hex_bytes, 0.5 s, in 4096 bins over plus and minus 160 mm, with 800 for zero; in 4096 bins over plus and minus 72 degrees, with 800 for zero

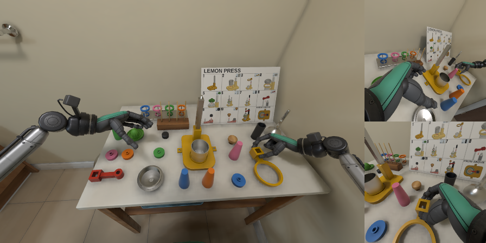R 332 474 326, -63 77 -10, -14 1 99, 30, tips 14 24 124, 24 68 125, 6 69 125, -10 42 56, -22 42 51. L -131 335 298, 79 57 -23, -27 -2 -96, 88, tips 16 5 125, 21 -97 126, 4 -98 126, -12 -99 122, -27 -97 106. Base. Camera 522, 1 68 73, 100 -1 0

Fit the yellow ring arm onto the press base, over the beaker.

899839797800800800D87800800800800800800800800800800800800800800800800800800800800800163800800800800800800800800800800800800800800800800800800
